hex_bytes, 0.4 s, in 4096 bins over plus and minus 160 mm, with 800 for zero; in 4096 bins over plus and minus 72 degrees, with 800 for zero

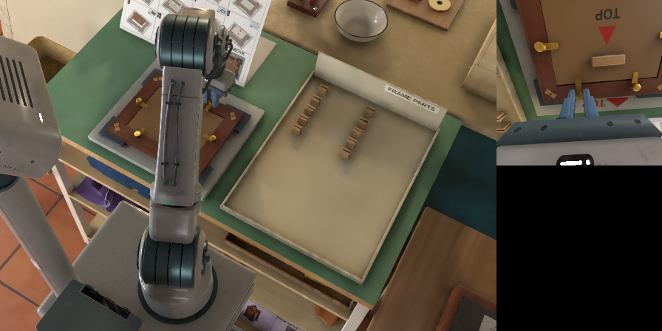R -43 1250 960, 0 100 0, -87 0 50, 14. Base. Camera 1319, 3 85 52, 100 -4 0

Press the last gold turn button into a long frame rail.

7F080A85D800800800FFF800800800
